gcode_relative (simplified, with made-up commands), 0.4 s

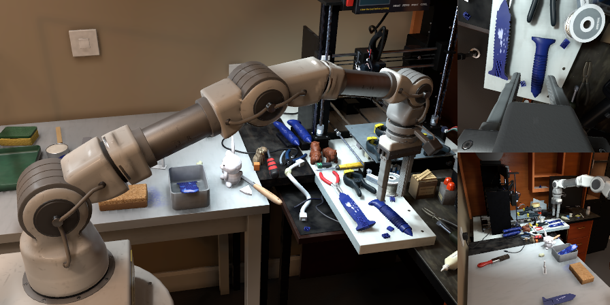R 181 -658 67, 0 1 -100, 18 -98 -1, 41. Camera -650 -162 675, 86 -14 -49, -17 -99 -1

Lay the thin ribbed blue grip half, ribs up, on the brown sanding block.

G91 G1 X-1.4 Y-3.2 Z-2.3 A-0.1 B0.1 C-0.5 S41.0
